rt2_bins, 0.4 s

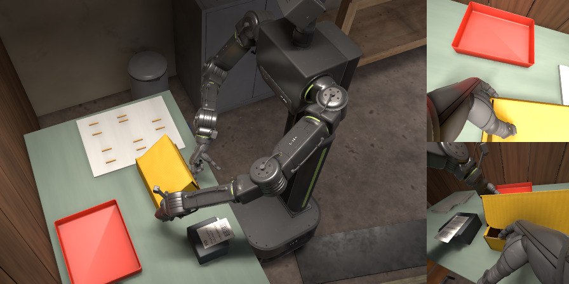R 435 56 111, -12 75 -65, 97 -5 -24, 57, tips 13 -11 103, 12 81 105, 6 37 62, -8 34 56, -18 33 50. L 621 81 104, -33 -74 -59, -66 -27 70, 40, tips 16 -3 105, 13 -75 105, 5 -37 61, -8 -34 55, -18 -33 49. Base. Camera 868 812 1547, -30 -50 -82, -87 48 3

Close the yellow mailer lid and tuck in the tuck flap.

0 126 126 129 127 129 139 72 128 128 128 128 128 128 128 128 128 128 128 128 128 128 128 126 128 125 127 101 128 99 127 134 127 128 122 128 128 128 129 128 128 128 128 128 129 128 128 128
